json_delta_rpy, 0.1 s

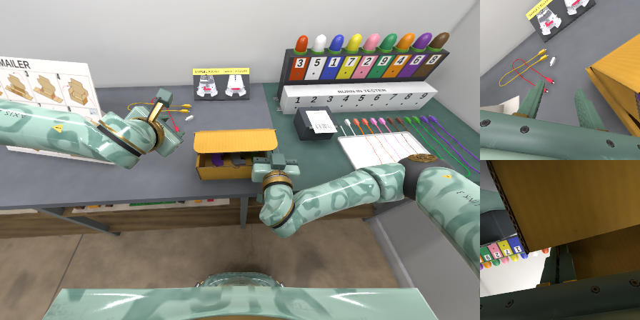R 494 -88 106, 99 -1 -10, 1 100 7, 2. L 522 189 149, 80 -1 -60, -44 -68 -58, 48. Base. Head 0 54. Camera 178 0 470, 58 0 -81, 0 -100 0

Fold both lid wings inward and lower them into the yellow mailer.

{"right": {"grip": 0.01}, "left": {"position": {"x": 0.7, "y": -3.0, "z": 4.8}, "rotation": {"roll": 2.6, "pitch": 2.2, "yaw": -1.6}}}
